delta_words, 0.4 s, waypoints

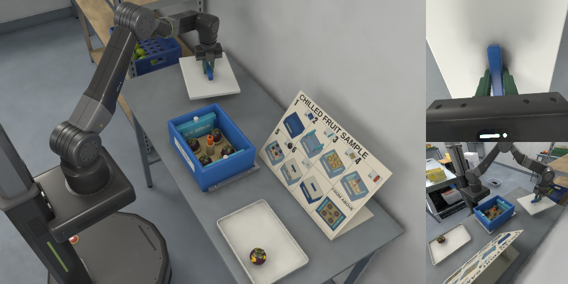R -19 1022 1343, 0 100 0, 98 0 21, 20. Base. Camera 1130, 0 74 67, 100 0 0

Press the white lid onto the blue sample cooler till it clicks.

R right 2 up 75 near 67 ccw 4 close 20 B500500500
